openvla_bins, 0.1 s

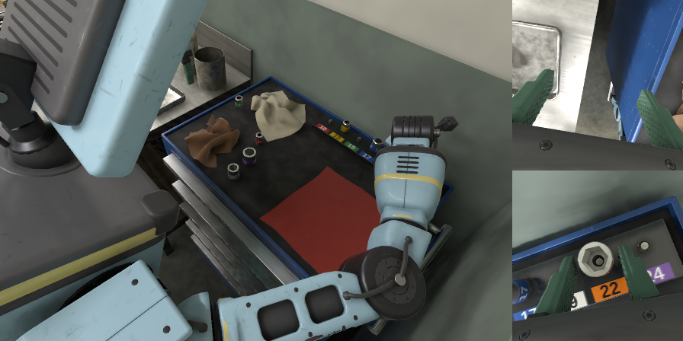R 402 -18 755, 45 27 85, 57 64 -51, 44. L -232 -303 910, 3 60 80, 66 59 -47, 88. Base. Camera 761, 1 -63 -78

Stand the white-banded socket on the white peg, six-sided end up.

123 126 121 128 128 128 103 128 128 128 128 128 128 203 128 128 128
